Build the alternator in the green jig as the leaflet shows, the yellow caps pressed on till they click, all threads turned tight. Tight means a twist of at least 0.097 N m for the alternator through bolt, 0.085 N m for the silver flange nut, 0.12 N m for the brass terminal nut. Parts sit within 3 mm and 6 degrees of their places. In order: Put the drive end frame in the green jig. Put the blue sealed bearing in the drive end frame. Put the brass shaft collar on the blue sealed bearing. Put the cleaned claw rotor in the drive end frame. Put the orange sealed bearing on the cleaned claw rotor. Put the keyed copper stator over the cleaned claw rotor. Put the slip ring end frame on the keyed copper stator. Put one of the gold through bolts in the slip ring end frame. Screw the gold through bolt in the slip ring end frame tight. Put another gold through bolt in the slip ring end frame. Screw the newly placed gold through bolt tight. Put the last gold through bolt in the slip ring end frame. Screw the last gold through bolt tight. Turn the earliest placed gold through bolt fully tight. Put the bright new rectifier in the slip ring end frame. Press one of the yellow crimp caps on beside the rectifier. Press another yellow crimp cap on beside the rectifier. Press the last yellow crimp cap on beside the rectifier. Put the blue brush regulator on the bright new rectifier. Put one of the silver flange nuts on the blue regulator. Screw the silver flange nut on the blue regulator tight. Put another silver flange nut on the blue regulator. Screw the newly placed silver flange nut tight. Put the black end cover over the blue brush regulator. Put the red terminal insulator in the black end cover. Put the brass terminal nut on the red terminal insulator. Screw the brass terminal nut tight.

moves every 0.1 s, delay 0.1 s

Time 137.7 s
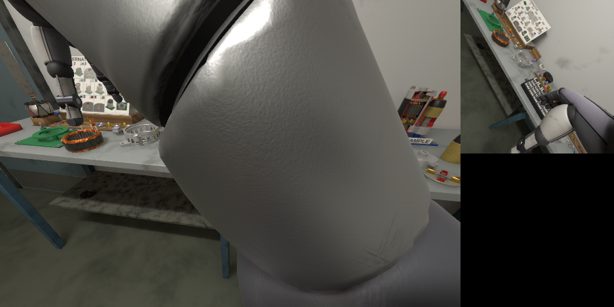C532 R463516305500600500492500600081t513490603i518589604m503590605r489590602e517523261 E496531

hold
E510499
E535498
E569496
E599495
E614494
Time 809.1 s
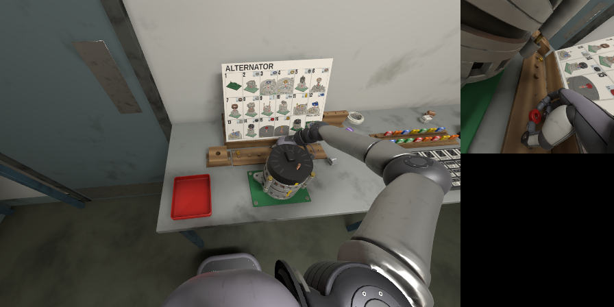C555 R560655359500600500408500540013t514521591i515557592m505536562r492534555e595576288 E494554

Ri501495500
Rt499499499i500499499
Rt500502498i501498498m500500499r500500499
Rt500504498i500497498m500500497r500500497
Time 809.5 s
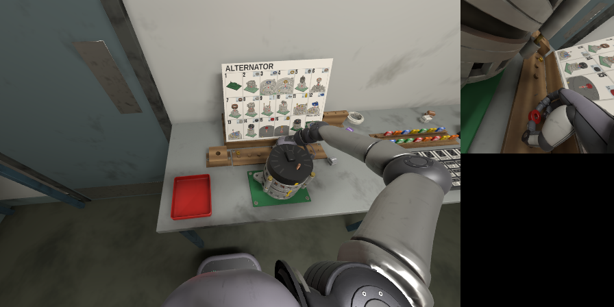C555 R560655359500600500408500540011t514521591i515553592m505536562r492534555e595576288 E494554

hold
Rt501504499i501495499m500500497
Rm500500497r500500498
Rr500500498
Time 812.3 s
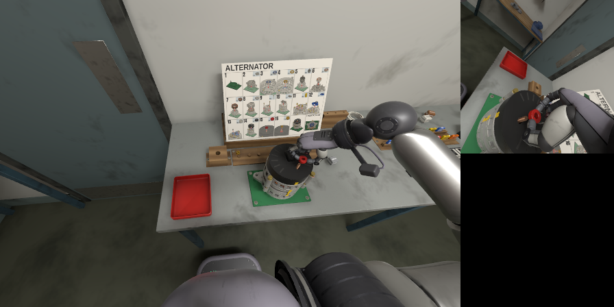C555 R554600314500600500408500540010t515523591i515553592m505538552r492536547e613580248 E494554

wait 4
R498501501
hold
hold
hold
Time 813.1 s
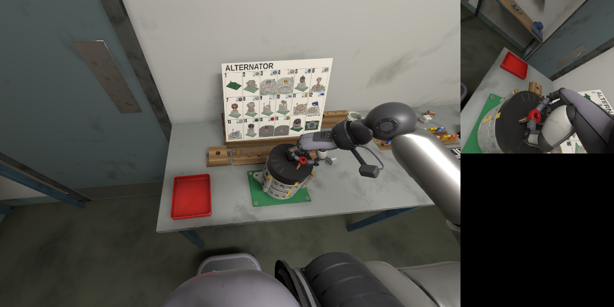C555 R554600314500600500408500540010t515523591i515553592m505538552r492536547e613580248 E494554

hold
R499500500
R499502500501500500500
R499504500501500501500
R499506500
R499506500
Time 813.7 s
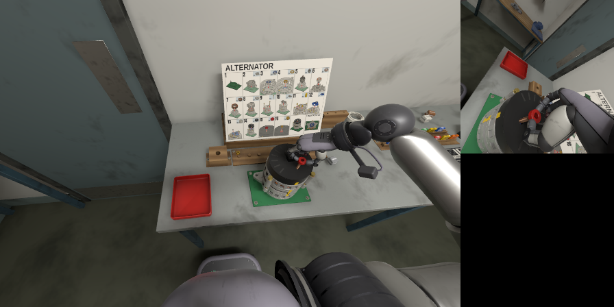C555 R554601314499600500408499540010t515523591i515553592m505538552r492536547e613581248 E494554

R499506500
R499506500
R499506500
R499507500
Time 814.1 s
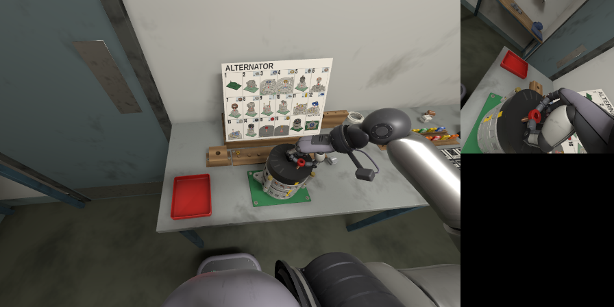C555 R554603314499600501408499540010t515523591i515553592m505538552r492536547e613582247 E494554

R499507500
R498506500
R498506500
R498506500
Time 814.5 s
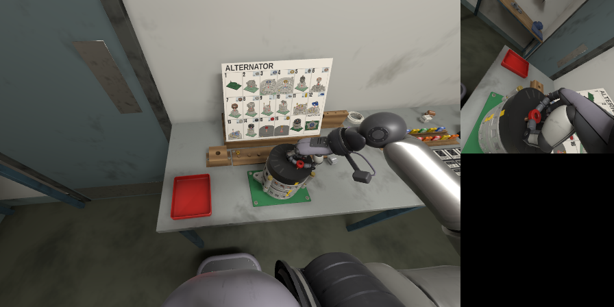C555 R554606314499600501408499540010t515523591i515553592m505538552r492536547e613582246 E494554

R499507500
R499506500t499503499i501494497
R499506500
R499506500
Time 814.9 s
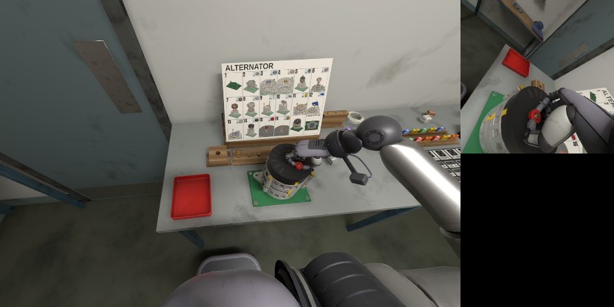C555 R554608314499600501408499540010t515523591i515553592m505538552r492536547e613583246 E494554

R499506500
R499505500
R499503500
hold
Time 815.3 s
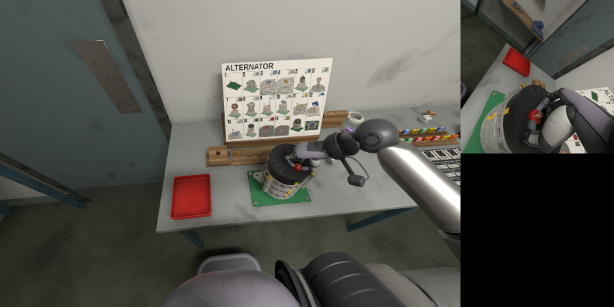C555 R554610314499600501408499540010t514523591i515553592m505538552r492536547e613583245 E494554

hold
Rt500502500i500497499
Rt500500501i500499500
Rt500498500i500501500
Rt500497500i500503500
Rt500495500i500504500
Ri499505500
Rt499496500
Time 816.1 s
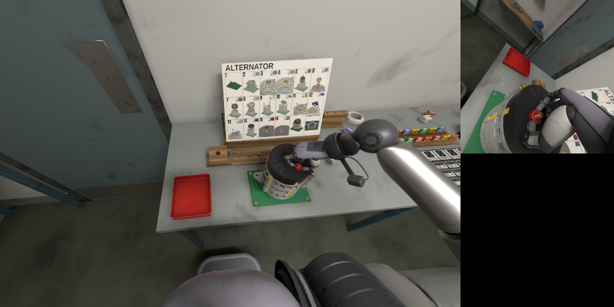C555 R554610314499600501408499540013t514521590i515555591m505538552r492536547e613583245 E494554

Rt499496500i499504500
R499492500
R499477500
R493465506500497500500t500501500i500500501m500498510r500498509
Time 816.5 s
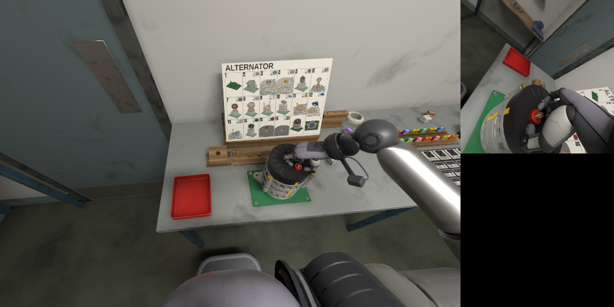C555 R554610314499600501408499540020t513516590i514559591m505538552r492536547e613583245 E494554

R483463517500490500500t501504499i501496499m500498509r500498508
R471472529500481499500t500503500i500498500m500499508r500498507
R462486541500473499500t500501500
R457502547500470499500t500503500i500497500m500501500r500500499
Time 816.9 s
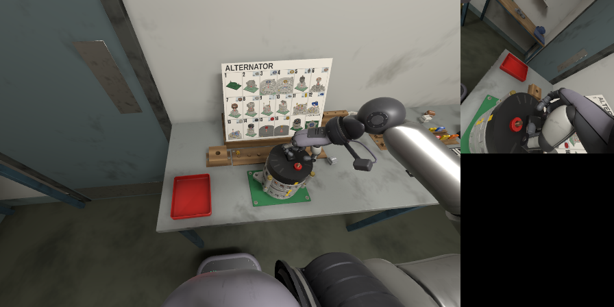C555 R550599318499600501405499532016t514519590i514557591m505536561r492534554e612574254 E494554

R455516548500469500500t500499500i500499500m500500501r500500501
R457529545500471500500t500502499i500497499m500500499r500501500e458474568
R461540540501474500500t501501500i500502500m500500501r500500501
R465548536501476500500
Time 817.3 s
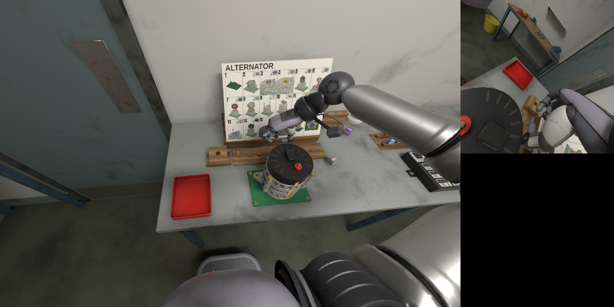C555 R537602333500600500400500499014t514519590i514556591m505536562r492534555e602557275 E494554

R467552533501478500500
R468554532501478500500
R469554532501479500500
R470555532500479500500
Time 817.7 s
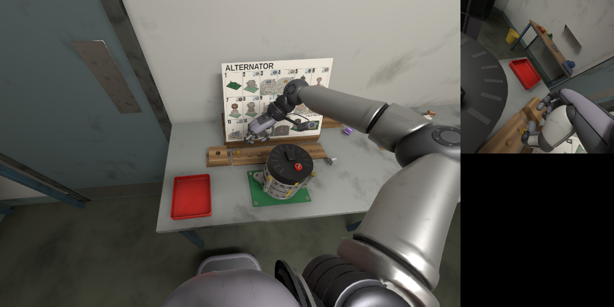C555 R526618344500600500404500473014t514521590i514558591m505537562r492534555e587559293 E494554

R470554532501479500500
R472552529501481500500
R476547524501484500500
R482536516501489500500
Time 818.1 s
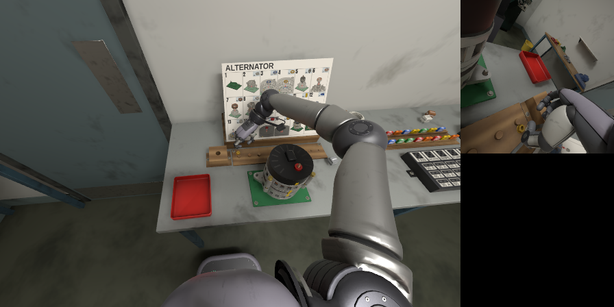C555 R517636355500600500413500451014t515521590i514558591m505537562r492534555e567570306 E494554

R490521509
hold
hold
hold
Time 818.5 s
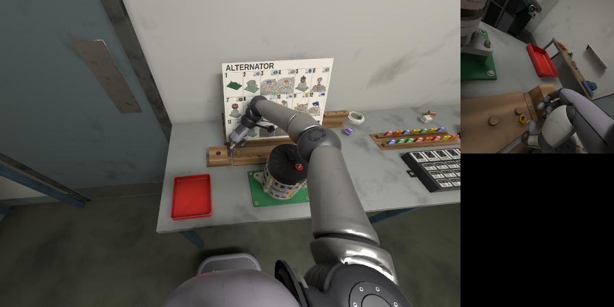C555 R512645359500600500418500443014t515521590i514558591m505537562r492534555e555579309 E494554

hold
hold
hold
R500499498
hold
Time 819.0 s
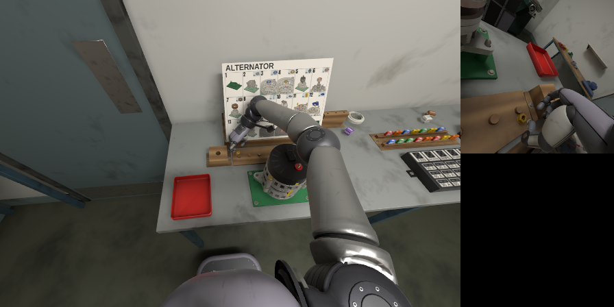C555 R512645359500600501418500443014t515521590i514558591m505537562r492534555e555579310 E494554

hold
hold
hold
R499510498500497500500
R499520496499496500500
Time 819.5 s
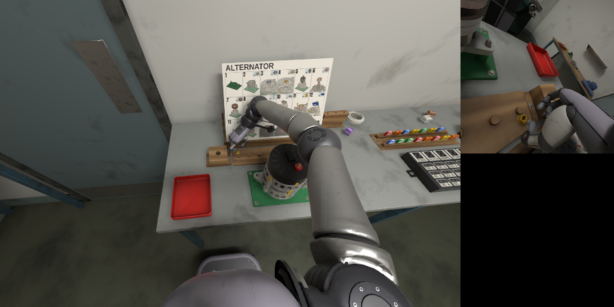C555 R512645359500600501418500443014t515521590i514558591m505537562r492534555e555579310 E494554

R499526496499496500500
R499524497
R499515498
R499507499
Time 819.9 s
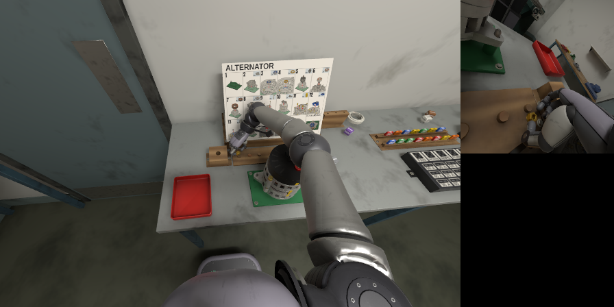C555 R513653358500600500420500440014t515521590i514558591m505537562r492534555e552584310 E494554

hold
Rt500504500i500497500
Ri500496500
Rt500504500
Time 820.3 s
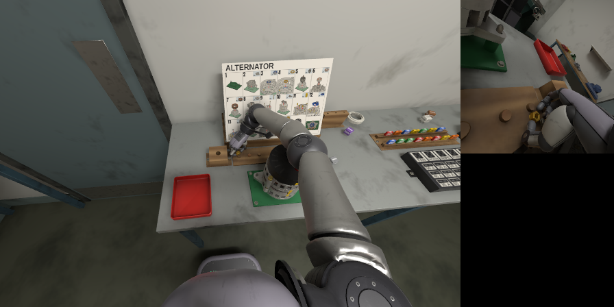C555 R512654358500600500420500440012t515522590i514557591m505537562r492534555e551585310 E494554

Rt500503500i500496500
Ri500496500
Rt500502500i501496500
Rt500498500i500499500
Rt500501499i500498499m500500498r500500499
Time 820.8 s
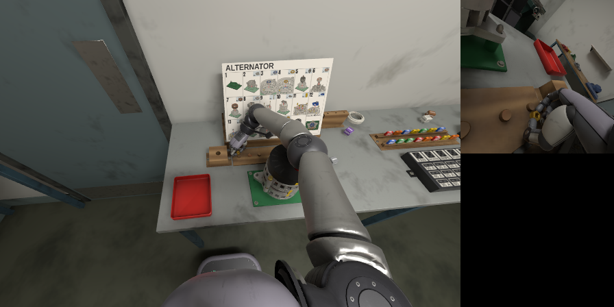C555 R512654358500600500420500440006t515525591i515552592m505537562r492534555e551585310 E494554

Rt500503498i500497498m500500497r500500497
Rt501505498i501496498
Rm500500497
Ri501496499m500500497r500500498
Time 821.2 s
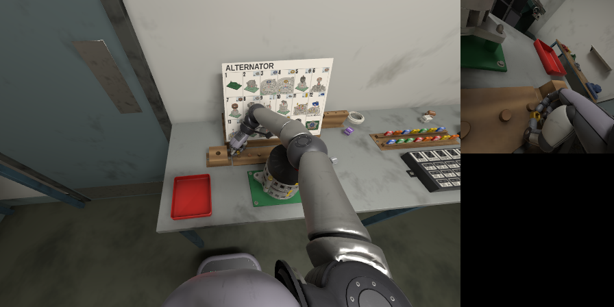C555 R512654358500600500420500440006t515526590i515552591m506537560r492534553e551585310 E494554

Rt500504499r500500498
Rt500505499i500495499m500500497r500500498
Ri500495498r500500498
R500494498m500500498r500500498
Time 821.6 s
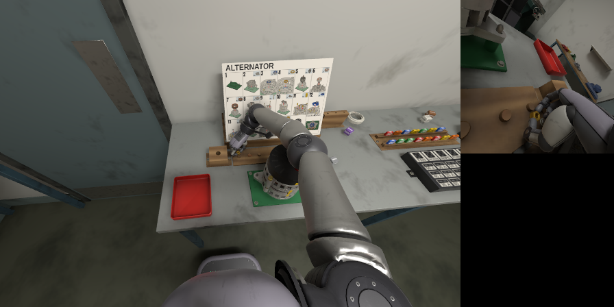C555 R512654358500600500420500440006t515526590i515551591m506537557r492534551e551585310 E494554

R502485496500499500500m500500498r500501498
R507472491500497500500
R514460483500494500500e538470494
R520450476500492500500m500501499r500501499
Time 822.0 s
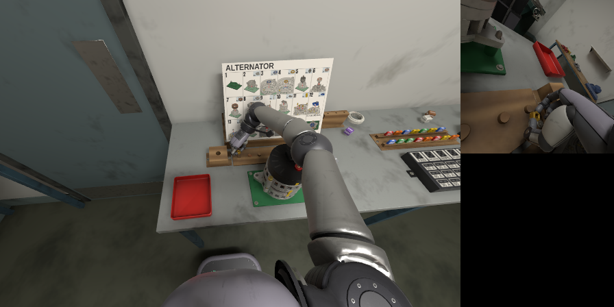C555 R513651357500600500421500439006t515526590i515551592m506537554r492534548e554582309 E494554

R524445471500491500500
R526442469500490500500
R526442468500490500500t501506497i501494497m500500499r500501499
R526442469500489500500
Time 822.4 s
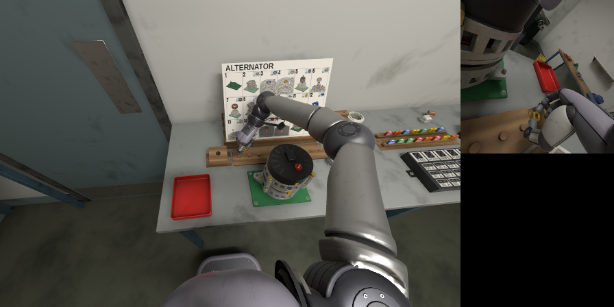C555 R520635350500600500427500432006t515526590i515551592m506538553r492535548e569570306 E494554

R526442469499489500500t501507497i501493497
R527442469499489500500
R528443468499489500500e530480474
R531449464499488499500e531485472
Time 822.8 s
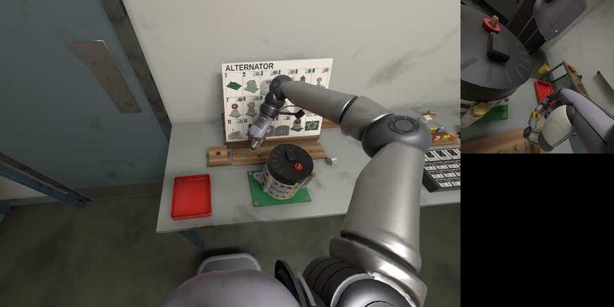C555 R529616340500600500435500424006t515526590i515551592m506538552r492536547e580560299 E494554

R535457460500487499500
R539469455500485499500
R542481452500484500500
R541493453499484500500
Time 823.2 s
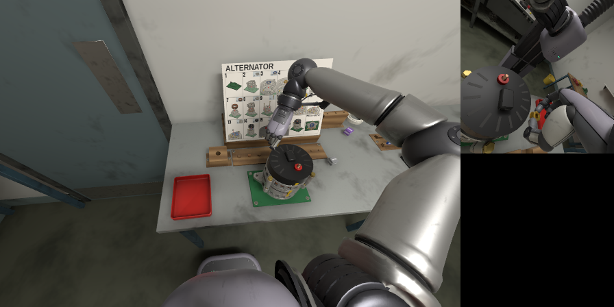C555 R540601328500600501447501415006t515526590i515551592m506538552r492536547e591556289 E494554

R535502460499486500500
R524506471499490500500
R512505484
R504503493t500506498i501494497
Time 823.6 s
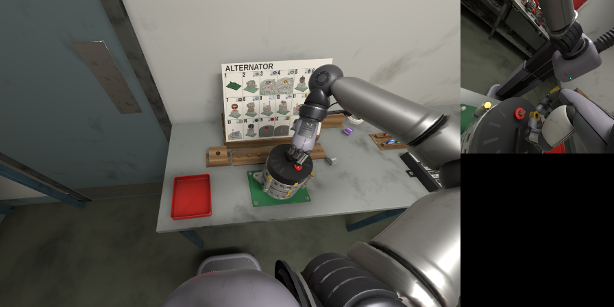C555 R552600315499600501461500408006t515526590i515551592m506538552r492536547e600558278 E494554

Rt500503499i501496498
Rm500500502r500499501
Rr500499502
Rm500500503
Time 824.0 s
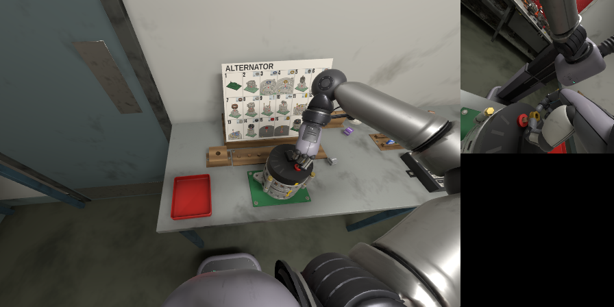C555 R554601313499600500463500407006t515526590i515551592m506538553r492536547e602559277 E494554

Rr500500502
hold
R499500500
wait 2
R499500500500500499500
R498502500t501504499m500500499r500500499
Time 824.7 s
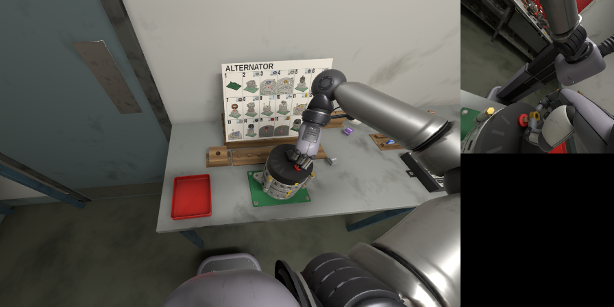C555 R554601314499600500463500407006t515526590i515551592m506538556r492535549e602559277 E494554

R498504500
R498505499
R499506499i500495498m500500499
R499506499r500500499
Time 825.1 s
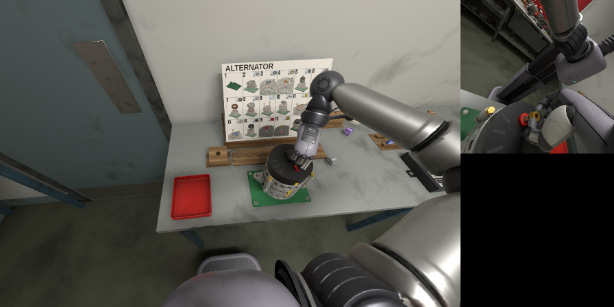C555 R554602314500600500463500407006t515526591i515551592m506538555r492535549e601559277 E494554

R500506499t500505498
R499505500m500500499
R499505500i501495497
R499505500
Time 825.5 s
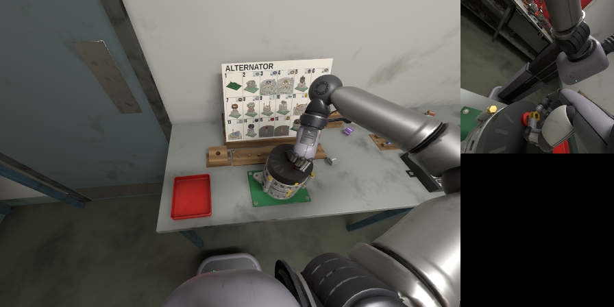C555 R554605314500600500463500407006t515526591i515551592m506538554r492535548e602560277 E494554

R499505499
R499506499t500504499i501496498
Rt500503499m500500501r500500501
R499499500m500500502
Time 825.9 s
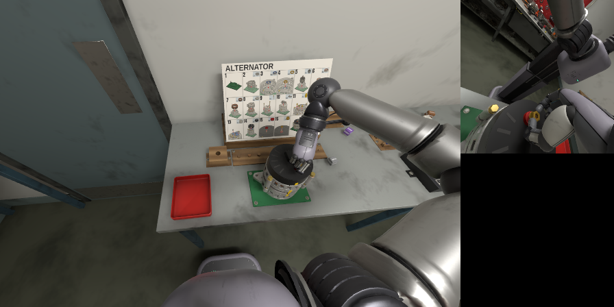C555 R554606314500600500463500407006t515526591i515551591m506538553r492535548e602560277 E494554

Rt500504499
hold
R499499500
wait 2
R499499500500503500500
R499500500500520500500
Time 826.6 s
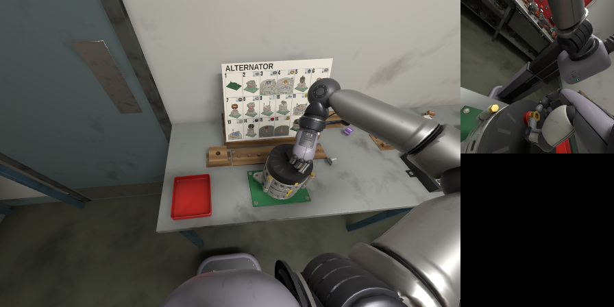C555 R554606314500600500463500407006t515526591i515551592m506538555r492535549e602560277 E494554

R499500500500541500500
R499500500500557500500
R499500500500564500500
R499500501500566500500t501504498m500500499
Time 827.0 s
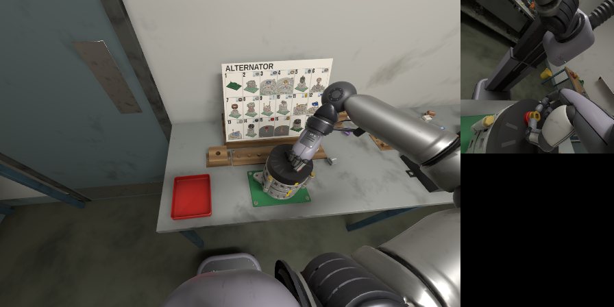C555 R554606314501600500427500431006t514526591i515551591m506538555r492535549e606563271 E494554

R499500501500566500500
R500500501500567501500t501503499i500497499
R500500500501563501500i500496499
R500499500500546501500t501504498i501495498
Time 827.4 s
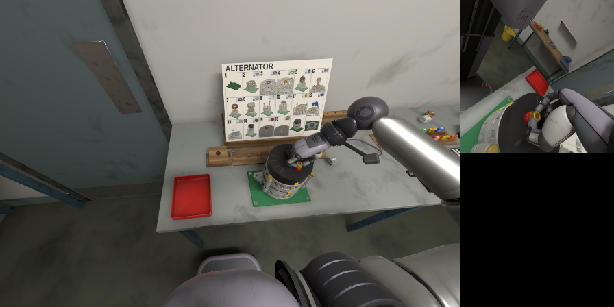C555 R554607314501600500400501498006t515526590i515551591m506538554r492535549e612573256 E494554

R499499500500526501500t501505498r500500499
Ri501494497m500500499
R499500501t501506498i501493497r500501499
Rt500504499i500495498
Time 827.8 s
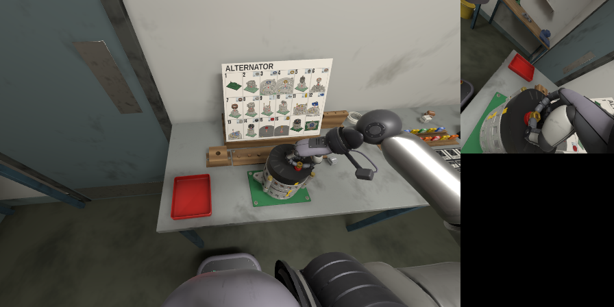C555 R554606314500600500404500529006t515526590i515551592m506538554r492536548e613580248 E494554

Rt500503499i500496498
Rt500502499i500498499
Rt500500499i501500500r500499500
Rt500499500i500502500
Rt500497500i500503500
Rt500497500i500503500
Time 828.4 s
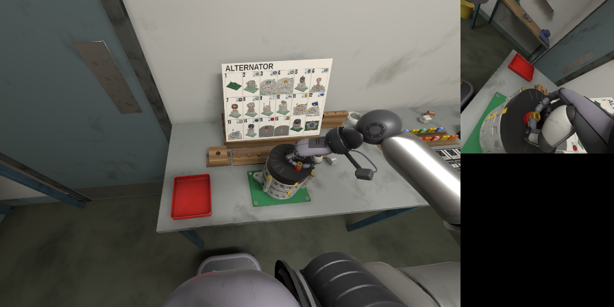C555 R554606314500600500404500529007t515525590i515552592m506538553r492536548e613580248 E494554

Ri500502500
Ri500502500m500499503r500499502
Ri499501500m500500505r500499504
R499500500500489499500t499500500i499501500m500500505r500499505
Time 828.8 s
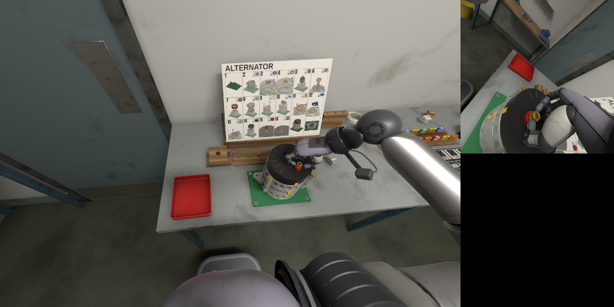C555 R554607314500600500404500529011t515522590i515555592m506537554r492535548e613580248 E494554

R498500500500470499500m500500505r500499505
R498500501500451499500m500499504r500500504
R498500501500440500500r500500503
R498500501499435500500m500500502
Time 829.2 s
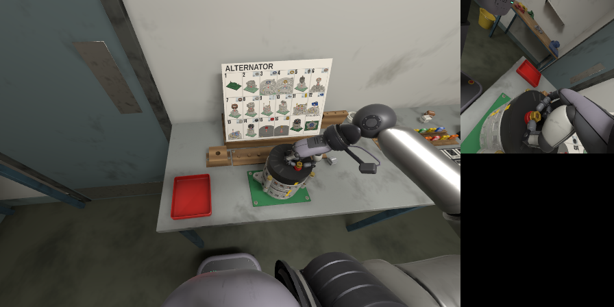C555 R554607314501600500400501505011t514522590i514556592m506537560r492534554e612575253 E494554

R498499500500434500500e481468549
R498499499500445500500t500505500i500495500
R498499499500465501500
Ri501495500
